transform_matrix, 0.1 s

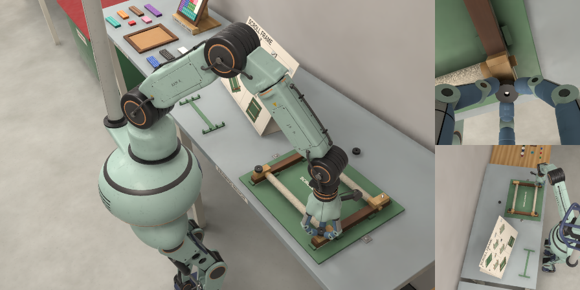R 238 -491 64, 0 0 -100, -76 -65 0, 20, tips 0 -19 146, 15 8 145, -16 8 145. Base. Camera -298 -1018 1047, 33 67 -66, 86 -51 -10
matrix: 0.651 -0.759 0.003 0.238 -0.759 -0.651 -0.003 -0.491 0.004 0.000 -1.000 0.064; gripper: 0.020; thumb: 0.000 -0.019 0.146; index: 0.015 0.008 0.145; middle: -0.016 0.008 0.145
base: 0.000 0.000 0.000

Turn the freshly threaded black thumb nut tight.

matrix: 0.472 -0.882 0.002 0.239 -0.882 -0.472 -0.003 -0.490 0.004 0.000 -1.000 0.065; gripper: 0.005; thumb: 0.000 -0.009 0.141; index: 0.005 0.003 0.139; middle: -0.007 0.000 0.139
